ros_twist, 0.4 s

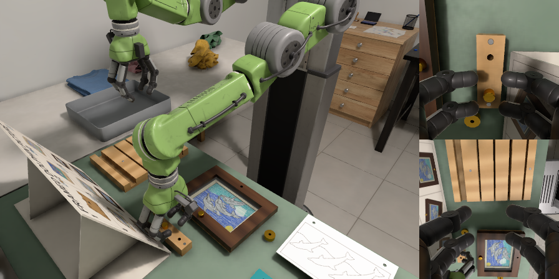R 478 -145 261, -1 0 -100, -100 1 1, 38, tips 18 -27 146, 18 27 146, -18 27 146, -18 -27 147. L 600 107 43, -1 0 -100, 100 0 -1, 22, tips 19 19 130, 18 -19 130, -18 -19 130, -18 19 130. Base. Camera 866 480 610, -60 -56 -58, -68 73 0

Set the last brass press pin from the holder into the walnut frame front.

right_twist: {linear: {x: 0.000, y: 0.000, z: 0.000}, angular: {x: 0.00, y: 0.00, z: 0.00}}
right_gripper: {position: 0.038}
right_thumb: {thumb_x: 0.000, thumb_y: 0.000, thumb_z: 0.000}
right_index: {index_x: 0.000, index_y: 0.000, index_z: 0.000}
right_middle: {middle_x: 0.000, middle_y: 0.000, middle_z: 0.000}
right_ring: {ring_x: 0.000, ring_y: 0.000, ring_z: 0.000}
left_twist: {linear: {x: 0.001, y: -0.001, z: -0.010}, angular: {x: 0.00, y: 0.00, z: 0.00}}
left_gripper: {position: 0.022}
left_thumb: {thumb_x: 0.000, thumb_y: 0.000, thumb_z: 0.000}
left_index: {index_x: 0.000, index_y: 0.000, index_z: 0.000}
left_middle: {middle_x: 0.000, middle_y: 0.000, middle_z: 0.000}
left_ring: {ring_x: 0.000, ring_y: 0.000, ring_z: 0.000}
cmd_vel: {linear: {x: 0.000, y: 0.000}, angular: {z: 0.000}}
